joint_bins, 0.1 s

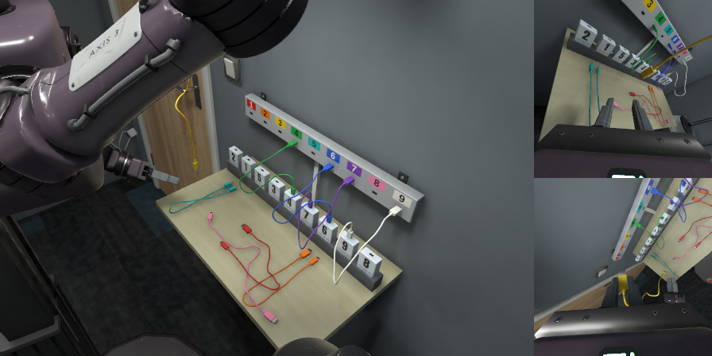R joints 129 30 -86 122 -65 9 -123, 413 59 533, 44 45 -78, -52 -57 -63, 15. L joints 22 68 -119 122 67 -9 -104, 288 178 127, 82 -37 -45, -5 -81 58, 32. Torso joints 947. Base. Camera 154 -658 796, 35 69 -63, 89 -46 0

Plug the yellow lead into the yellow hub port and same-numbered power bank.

128 127 128 127 128 128 127 0 128 125 127 126 129 128 97 75 128 128 128 128
